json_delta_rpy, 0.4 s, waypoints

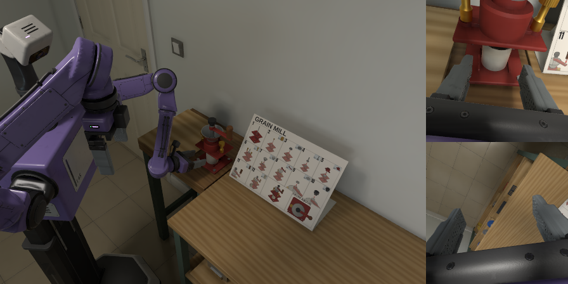R 354 -233 601, 0 0 -100, 0 100 0, 94. L 461 301 80, 67 66 -35, 70 -71 0, 65. Base. Camera 606 -742 1085, -6 75 -66, 100 7 -1

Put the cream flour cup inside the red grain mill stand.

{"right": {"position": {"x": -0.1, "y": 0.5, "z": 0.3}}, "left": {"position": {"x": -38.2, "y": -37.6, "z": 74.9}, "rotation": {"roll": 0.2, "pitch": 0.0, "yaw": 0.2}}}
